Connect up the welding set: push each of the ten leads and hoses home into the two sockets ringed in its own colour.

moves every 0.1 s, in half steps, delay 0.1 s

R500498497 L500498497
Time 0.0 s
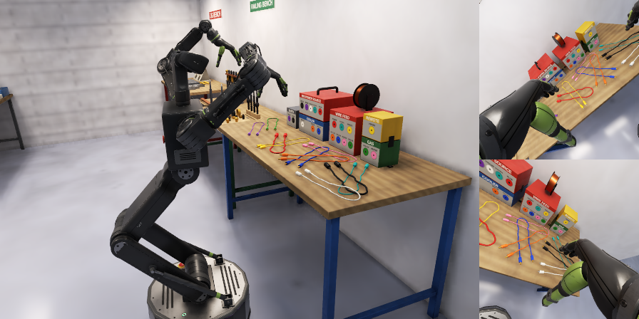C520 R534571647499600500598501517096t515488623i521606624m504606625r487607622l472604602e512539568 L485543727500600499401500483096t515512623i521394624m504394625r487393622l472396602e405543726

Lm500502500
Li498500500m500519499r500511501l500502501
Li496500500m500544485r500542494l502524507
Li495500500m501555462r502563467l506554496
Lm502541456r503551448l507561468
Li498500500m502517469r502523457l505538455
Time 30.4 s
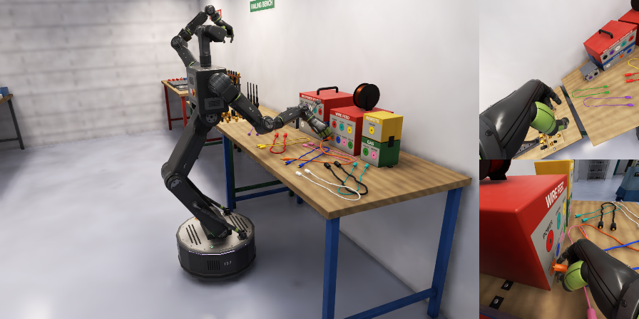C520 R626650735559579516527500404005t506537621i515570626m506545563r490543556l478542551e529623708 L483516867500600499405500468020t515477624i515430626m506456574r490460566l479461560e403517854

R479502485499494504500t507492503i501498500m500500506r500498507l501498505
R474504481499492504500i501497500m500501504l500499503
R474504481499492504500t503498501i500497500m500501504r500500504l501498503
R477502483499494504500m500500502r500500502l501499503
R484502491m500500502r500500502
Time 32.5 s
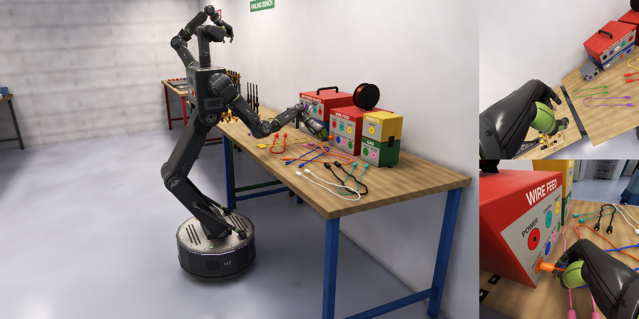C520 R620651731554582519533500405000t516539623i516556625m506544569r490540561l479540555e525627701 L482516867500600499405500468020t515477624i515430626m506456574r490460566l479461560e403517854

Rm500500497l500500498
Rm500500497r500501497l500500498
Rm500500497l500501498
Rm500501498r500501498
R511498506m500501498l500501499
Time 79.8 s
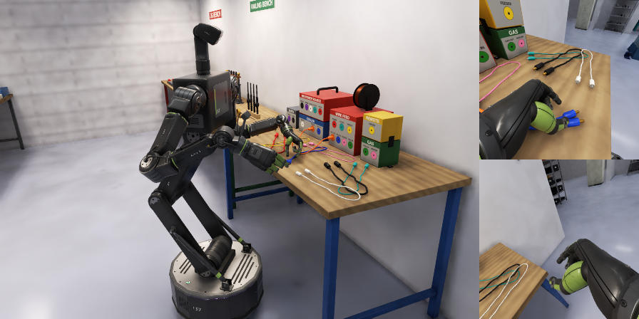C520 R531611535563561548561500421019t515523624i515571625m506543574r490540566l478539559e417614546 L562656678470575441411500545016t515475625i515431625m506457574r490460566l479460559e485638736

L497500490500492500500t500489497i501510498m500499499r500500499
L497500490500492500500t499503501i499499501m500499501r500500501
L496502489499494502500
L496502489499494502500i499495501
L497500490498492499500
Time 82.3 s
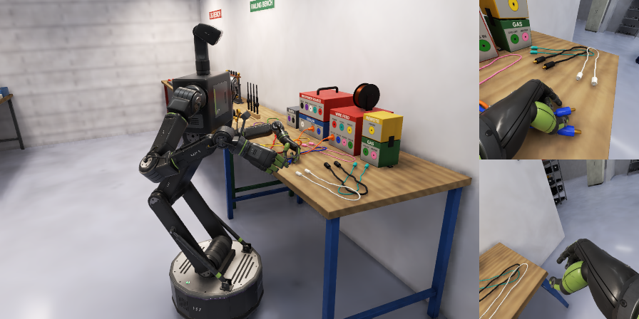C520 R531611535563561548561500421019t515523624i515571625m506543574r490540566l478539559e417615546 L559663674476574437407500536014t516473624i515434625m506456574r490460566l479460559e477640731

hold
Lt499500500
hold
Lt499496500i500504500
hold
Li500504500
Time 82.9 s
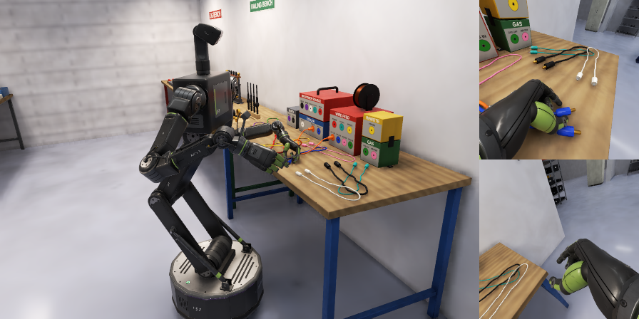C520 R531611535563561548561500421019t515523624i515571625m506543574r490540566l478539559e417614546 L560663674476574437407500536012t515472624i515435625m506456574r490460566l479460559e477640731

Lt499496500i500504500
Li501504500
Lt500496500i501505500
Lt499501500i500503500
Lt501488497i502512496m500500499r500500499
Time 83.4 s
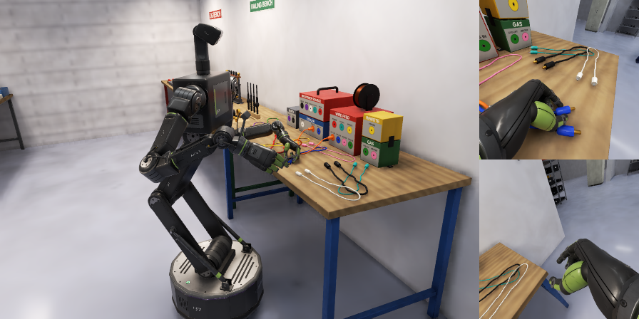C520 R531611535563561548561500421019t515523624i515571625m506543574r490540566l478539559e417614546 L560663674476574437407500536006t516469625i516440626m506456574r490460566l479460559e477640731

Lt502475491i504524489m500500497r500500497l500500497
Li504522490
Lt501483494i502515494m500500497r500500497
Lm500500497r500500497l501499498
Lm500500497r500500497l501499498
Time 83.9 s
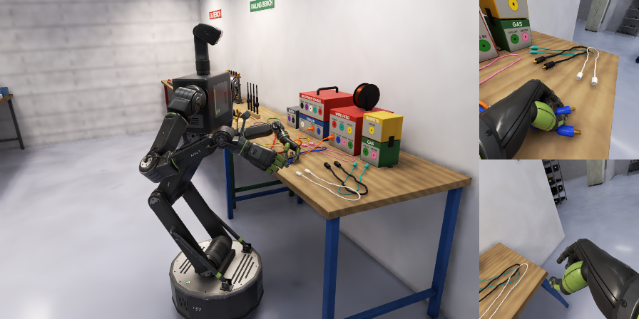C520 R531611535563561548561500421019t515523624i515571625m506543574r490540566l478539559e417614546 L560663674476574437407500536004t516468624i517442625m506456571r490460563l479460556e477640731

Lt501483495m500500497r500500497l501499498
Lm500500497r500500497l500500498
L500498500
L500486500m500500497r500499497l500500498
L500468503
L503440512500498500500m500500497l500499498
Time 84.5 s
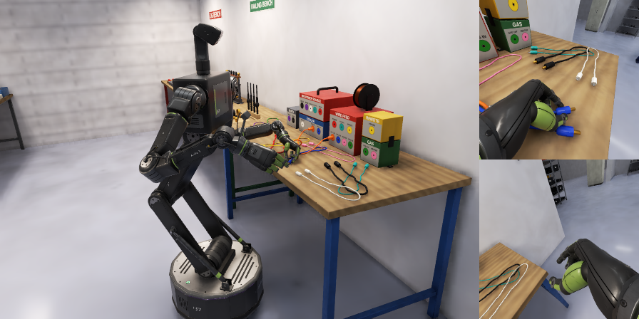C520 R531611535563561548561500421019t515523624i515571625m506543574r490540566l478539559e417614546 L560662673476574437407500536004t515468624i517442625m506456566r490460558l479459553e477640731

L509416524500494500500
L516408546500486500500m500499498r499499499
L522410568500480500500t502479493i502519492
L525418583500474500500t502481494i502518493r500498499
L531430590500470500500t502477492i503521491
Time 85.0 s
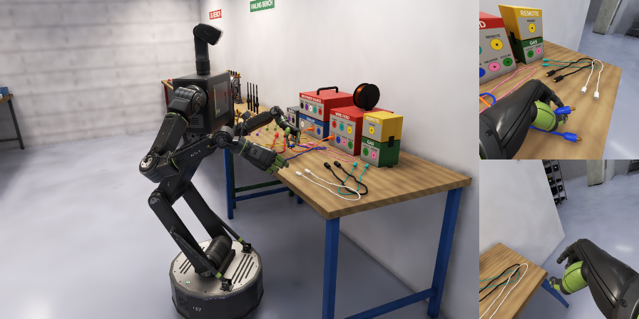C520 R531611535563561548561500421019t515523624i515571625m506543574r490540566l478539559e417614546 L563642683482574435404500526005t515468624i516442625m506455563r490459556l478458551e482638738

L531448595500462500500t503474490i505524489
L530462597501456498500t503471488i503528486
L529478599503454500500t505469486i501531483e489498502
L532488598502452501500t506465483i506534481
L531496595502448501500i507533481
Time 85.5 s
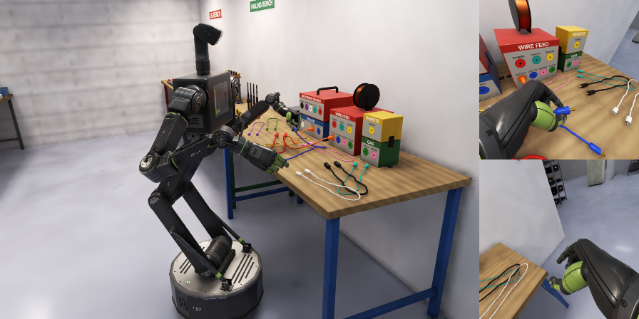C520 R531611535563561548561500421019t515523624i515571625m506543574r490540566l478539559e417614546 L572629709507575434400500490004t514467624i516442625m506455562r490457556l478458551e482635743

L530502594502446501500
L527508587503444500500t506466484
L525510581503442500500
L522514571503438500500
L521520563502436501500
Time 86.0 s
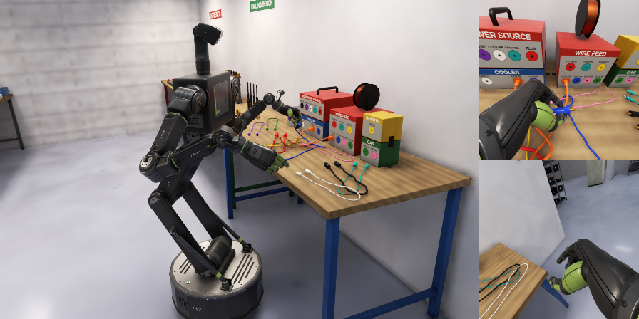C520 R531611535563562548561500421019t515523624i515571625m506543574r490540566l478539559e417614546 L581630734537576446418500443003t514467624i516442625m506455562r490457556l478458551e481637739

L520524554502434501500
L518528546503432502500e526518437
L516532539503432502500e525510463
L515534536502432501500e528504479
L517534535502432501500t506468485i506532483e538500486
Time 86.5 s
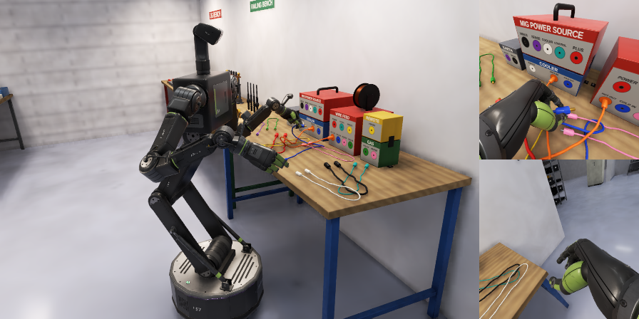C520 R531611535563562548561500421019t515523624i515571625m506543574r490540566l478539559e417614546 L586637750560577478466500406003t514467624i516442625m506455562r490457556l478458551e486642725

L518534536500432503500e555498473
L526538539500434503500t507466484i507534481e569494471
L534540538502440501500t506469486i506531483e577490473
L545536533502460501500t507466484i507534481e571486485
L553530526500482500500t505469486i506531484e557484497
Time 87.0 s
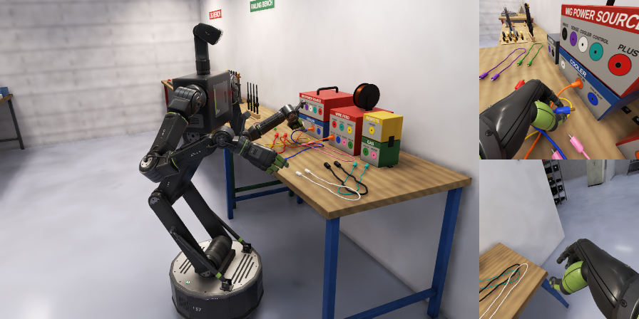C520 R531611535563562548561500421019t515523624i515571625m506543574r490540566l478539559e417614546 L593647761560578516526500404004t514467624i516442625m506455562r490457556l478458551e501641719

L545518520t504471488i506529486
L528506513t504467485i506532483
L512500507t504468486i506532484
L503498502t503475491i504525489m500500499r499499499l500499499
Lt503483494i503518493
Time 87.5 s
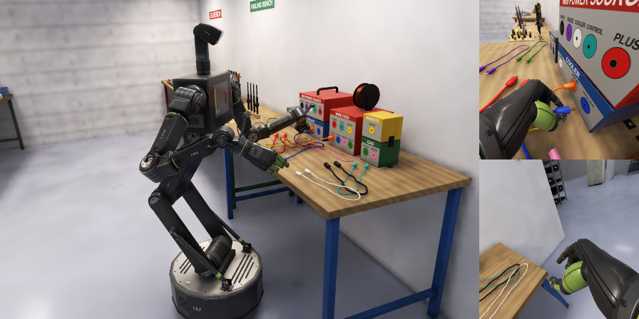C520 R531611535562562548561500421019t515523624i515571625m506543574r490540566l478539559e417614546 L602652766558578521534500406003t514466624i516442626m506455562r490457556l478458551e511638719

Li502519493
Lt503482494m500500501
Ll500501501
hold
L497500500
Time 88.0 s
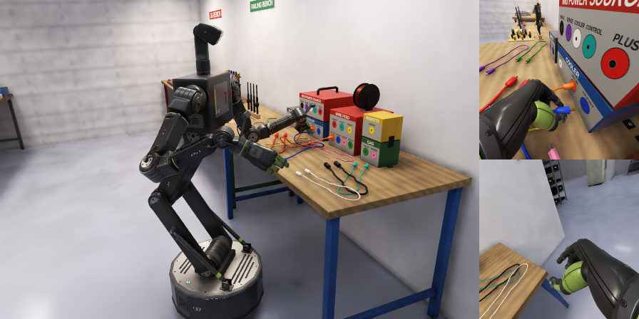C520 R531611535562562548561500421019t515523624i515571625m506543574r490540566l478539559e417614546 L603652766558578521534500406004t515467624i517441626m506455562r490456555l478458550e511638719

hold
hold
hold
L503498502501498498500
L509500504502494494500
L518500506504490491500
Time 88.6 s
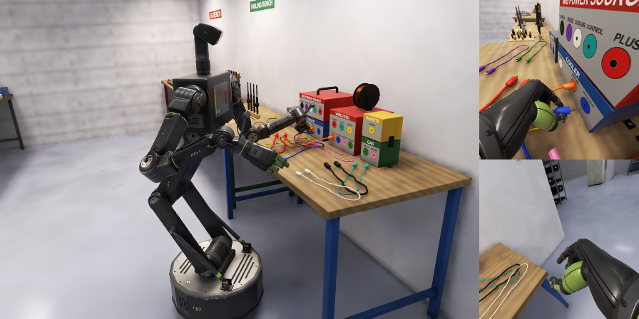C520 R531611535563562548561500421019t515523624i515571625m506543574r490540566l478539559e417614546 L603652766559578521534500406004t515467624i517441626m506455563r489456555l477458551e511638719

L522500507504488491500
L518500506503492492500
L512500507
L506498505
hold
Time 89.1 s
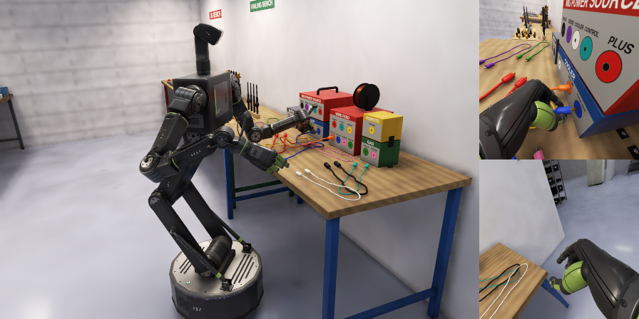C520 R531611535562562548561500421019t515523624i515571625m506543574r490540566l478539559e417614546 L607652767562574528541500409004t515467624i517441626m506455563r489456555l477458551e515636718

hold
hold
hold
L500500500500496500500
L500500500499494502500
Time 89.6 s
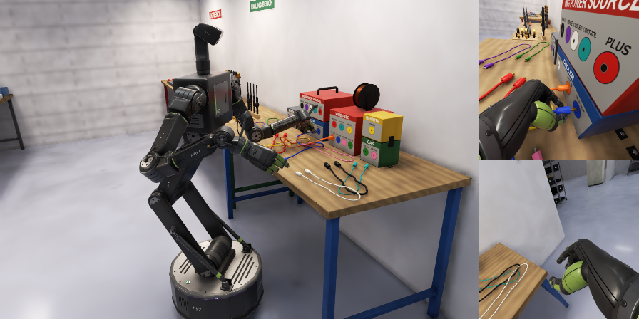C520 R531611535562562548561500421019t515523624i515571625m506543574r490540566l478539559e417614546 L608652767562574528541500409004t515467624i517441626m506455563r489456555l477458551e516636718

L503500500
L503498502
L505498504
L505498504
hold
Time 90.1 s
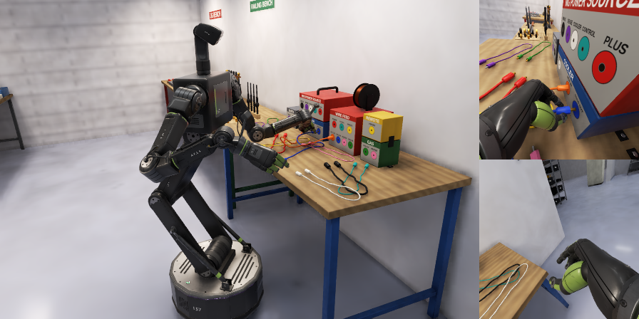C520 R531611535562562548561500421019t515523624i515571625m506543574r490540566l478539559e417614546 L609652768560574529543500410004t515467624i517441626m506455563r489456555l477458551e518635717

hold
hold
L502500501
L506498502
L509498504
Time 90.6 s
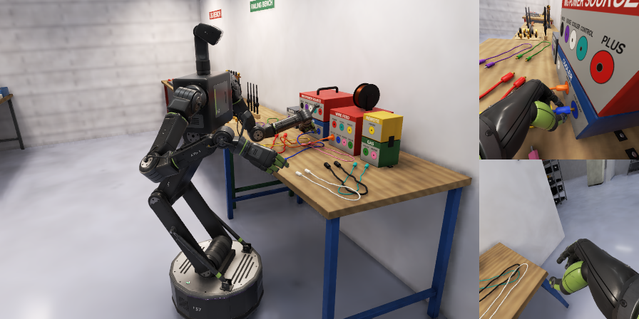C520 R531611535563562548561500421019t515523624i515571625m506543574r490540566l478539559e417614546 L609652768560574529543500410004t515467624i516441626m506455563r489456555l477458551e518635717

L512498504t503478493i503523491r500500501l501500500
L515498503t504475491i504526488
L516498502t505472489i503530486
L514500501t506470487i502534483
Lt507467484i505537480
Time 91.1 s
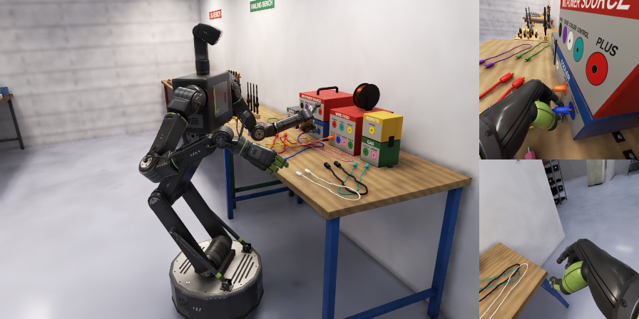C520 R531611535563561548561500421019t515523624i515571625m506543574r490540566l478539559e417614546 L611652768560574529544500410002t511465624i517440626m506455563r490457556l478458551e520633718

Lt508465483i507538479
hold
hold
L504500498
L502500497
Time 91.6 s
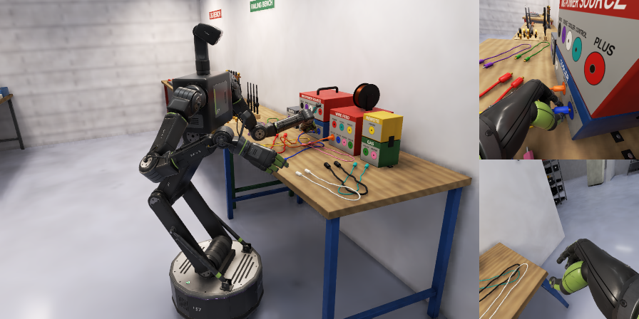C520 R531611535563561548561500421019t515523624i515571625m506543574r490540566l478539559e417614546 L611652768560574529544500410002t511464624i516440626m506455563r490457556l478458551e521633718

hold
L505502496
L511502498
L516500499
L520500500
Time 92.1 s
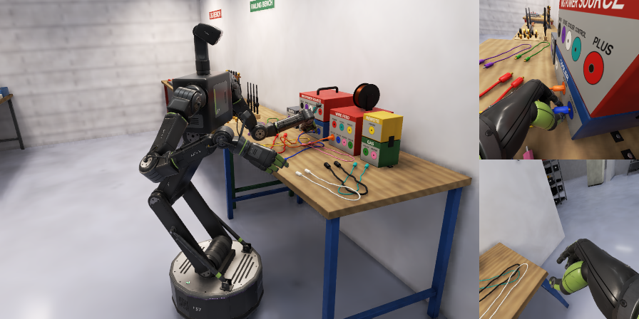C520 R531611535563561548561500421019t515523624i515571625m506543574r490540566l478539559e418614546 L612652768560574530544500410002t510464623i516440626m506455563r490456556l478458551e521633717

L523502499
hold
L520502500
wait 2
L512504497
L509504494
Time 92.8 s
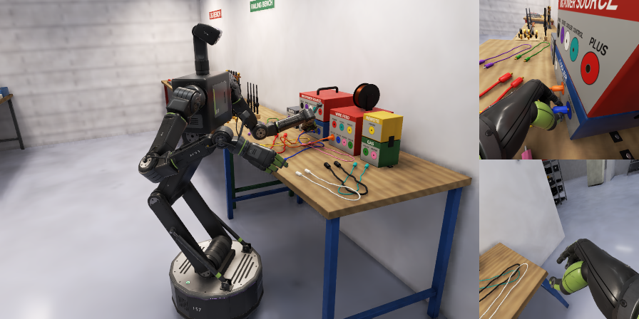C520 R530611535563561548561500421019t515523624i515571625m506543574r490540566l478539559e417614546 L613652768559575530544501410001t509462623i515439627m506455563r490457556l478458551e523632717

hold
L515504496
L521504498
L527504500
L532504501
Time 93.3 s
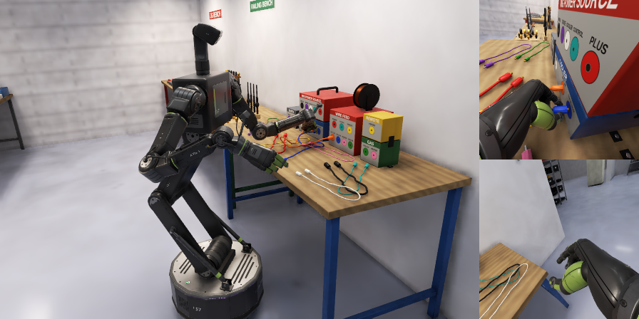C520 R530611535563561548561500421019t515523624i515571625m506543574r490540566l478539559e418614546 L613652768560574530544501410000t509462623i515438627m506455563r490457556l478458551e523632717

L532504501i509542478
hold
hold
hold
hold
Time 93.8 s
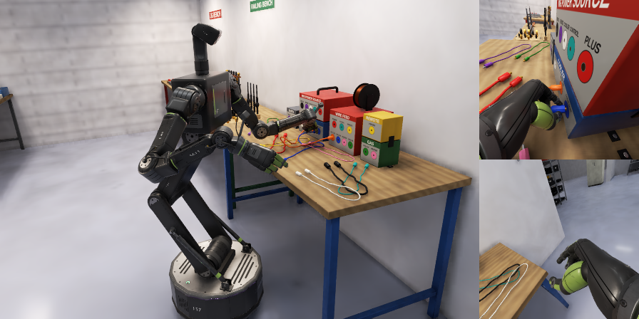C520 R530611535563561548561500421019t515523624i515571625m506543574r490540566l478539559e418614546 L614652768559575530545501411000t505459621i515436627m506455563r490457556l478458551e524631717

L518502503t515462477i512552467
L510500503t512469484i509543478
L505500504t504489496i503516495
L500498503t500502500i500499500
L500498503t500503500i500497500
L500500503500502500500t500505500i499495499
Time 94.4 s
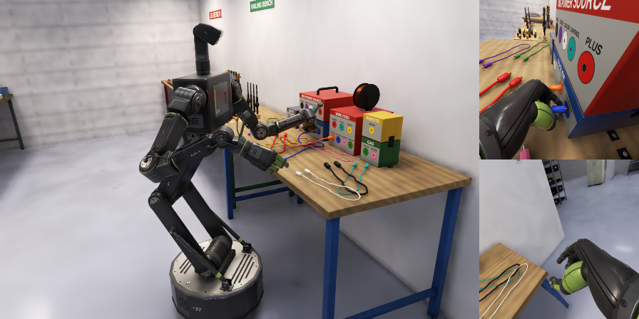C520 R531611535563562548561500421019t515523624i515571625m506543574r490540566l478539559e417614546 L614651768560574529544500410002t505461621i515434627m506455563r490457556l478458551e523632717

L494500501499502502500t505511502i499495499m500502503r500502503l501502504
L487500500496504505500t508511503i500498499m500501503r500501503l500501503
L477502498496508509500t508508502i501501499m500501507r500501505l501502506
L470504497496512512500t505503501i501503499m500500504r500501503l500500503e473512513
L468506496496512512500r501503504l500500503e472512514
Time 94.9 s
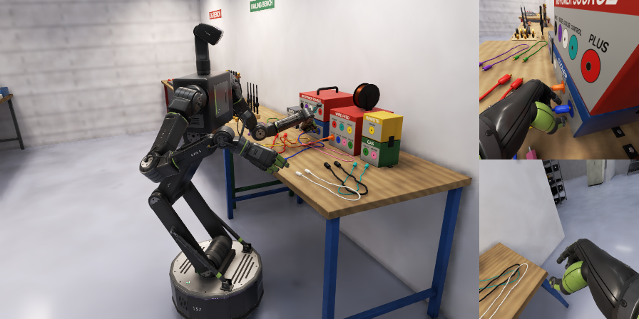C520 R531611535562562548561500421019t515523624i515571625m506543574r490540566l478539559e417614546 L611652767558578525539500408014t513473624i515431626m506456568r490458561l478460556e521633718

L472504497494510511500i500502500m500500502r500502504l500500502
L483502500t501500500r500501503
Lm500500502
Lm500500502r500499501l501500501
Lt500495500i500506500m500500504
Li500506499
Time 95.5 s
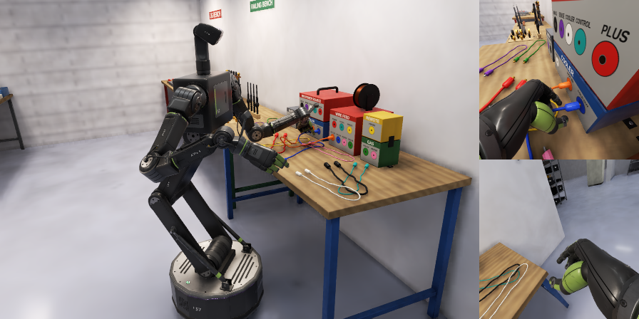C520 R531611535562562548561500421019t515523624i515571625m506543574r490540566l478539559e417614546 L606653767554582519534500406013t515473624i515433625m507457571r490460565l478461558e516635720

Lt502480494i503520493m500499500r500500499l500500499
Lt500497500i500505500m500500501r500500501l500500501
Lt500500501i500499502r500500501
Lt500498500i500501500m500500501
Lt503474489i505524488m500500497r500500497l500500498
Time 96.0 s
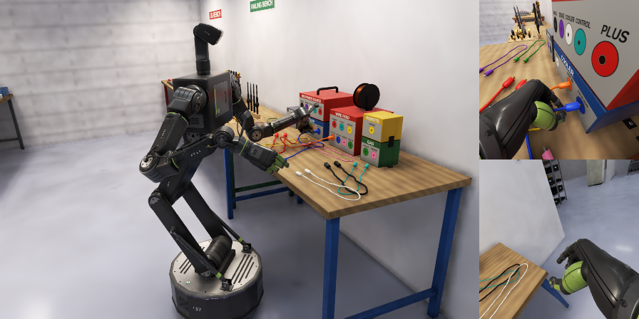C520 R531611535563562548561500421019t515523624i515571625m506543574r490540566l478539559e417614546 L606653767554582519534500406000t515464623i516443625m507457574r490460566l479461560e516635720

Lt506458475i509539474l501500497
Lt500499500i500500501m499500500r500500501l500501500
Lt502484493i503515493m500500499r500500499l500500499
Lt503478490i504520490m500500497r500500497l500500498
L500496500t500499500i500500501m500500501r500500501l500500501
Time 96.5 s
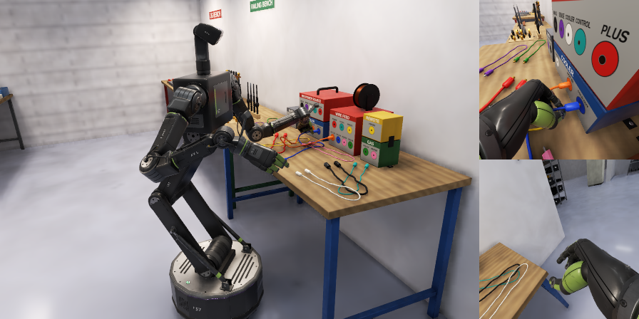C520 R531611535562562548561500421019t515523624i515571625m506543574r490540566l478539559e417614546 L606653767554582520534500406000t516458622i517448623m506457572r490460565l479461558e516635720

L502492501t501491497i502508497m500500499r500499500l501500500
L506492502t502481492i503517492m500500497r500499498l501499498
L508494503t503478490i504521489m500500497r500500497
L510496503t503474488i504524487m500500497r500500497
L512496504t504471484i505528483m500500497r500500497l500500498
